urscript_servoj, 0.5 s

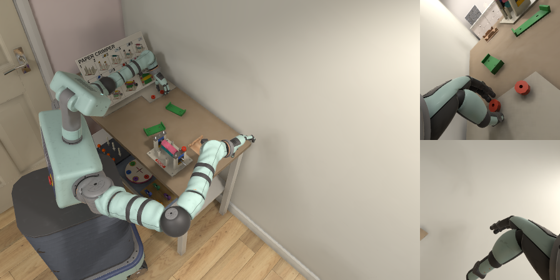R joints 107 81 -83 105 -140 50 -130, 648 -238 313, 47 7 -88, 87 13 48, 81, tips 13 -10 103, 18 89 104, 3 90 105. L joints 51 49 4 44 107 -109 -44, 583 462 19, 0 0 -100, -51 86 0, 32, tips 13 -17 104, 20 -61 106, 5 -61 106. Torso joints 195. Base. Camera 81 -863 1363, 34 52 -78, 89 -45 9
servoj([1.8648, 1.4100, -1.4567, 1.8298, -2.4368, 0.8809, -2.2761]) # right
rq_move(0) # right
set_thumb([0.013, -0.010, 0.103]) # right
set_index([0.018, 0.089, 0.104]) # right
set_middle([0.003, 0.090, 0.105]) # right
servoj([0.8915, 0.8554, 0.0781, 0.7647, 1.8761, -1.8961, -0.7596]) # left
rq_move(155) # left
set_thumb([0.013, -0.017, 0.104]) # left
set_index([0.020, -0.061, 0.106]) # left
set_middle([0.005, -0.061, 0.106]) # left
set_torso([0.195])
set_base([0.000, 0.000, 0.0000])

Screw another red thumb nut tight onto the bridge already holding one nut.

servoj([0.8796, 0.8559, 0.0790, 0.7902, 1.8817, -1.8986, -0.7425]) # left
